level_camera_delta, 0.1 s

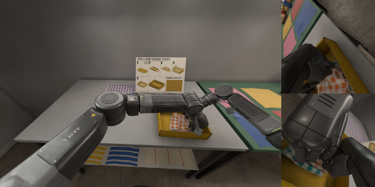R 282 465 364, -13 99 1, -99 -13 8, 0, tips 16 39 124, 22 52 126, 4 49 125, -13 46 121, -28 49 109. L 276 466 290, -11 97 24, -99 -13 8, 0, tips 11 -43 124, 23 -50 126, 3 -54 128, -13 -47 122, -28 -49 109. Base. Head 2 34. Camera 1356, 0 62 78, 100 1 0

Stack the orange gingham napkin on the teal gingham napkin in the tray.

R503504499500500497501t504535480i497476488m501491495r500501500l500500500 L503504500500500497501t505480492i497512495m502510495r500500500l500499500 B500500500 E499500
